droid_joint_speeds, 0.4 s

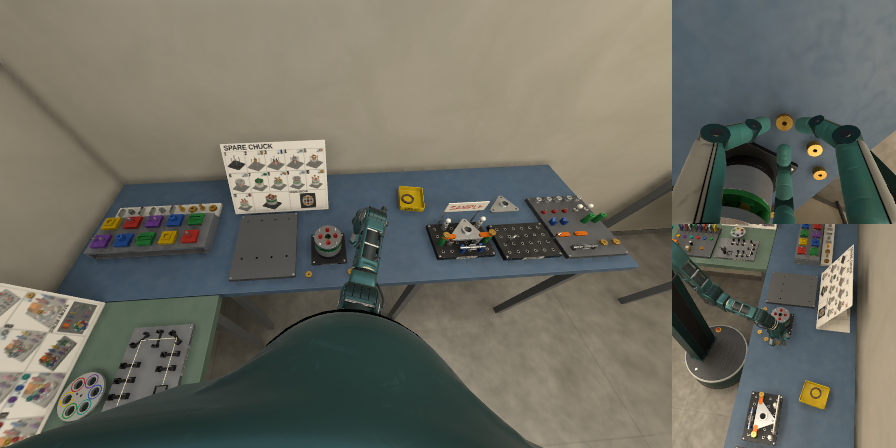R joints 6 27 66 16 -56 155, 597 -26 48, 0 0 -100, -96 -26 0, 34, tips 0 -27 152, 21 12 152, -21 12 152. Torso joints 812. Base. Head 8 54. Camera 102 10 837, 58 8 -81, 14 -99 0

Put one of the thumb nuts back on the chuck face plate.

[-0.01, 0.01, -0.14, 0.00, 0.13, -0.03, 0.76, 0.000, 0.000, 0.000, 0.000, 0.000, 0.000, 0.000, 0.000, 0.000, 0.000, 0.000, 0.000, 0.000, 0.00, 0.00]
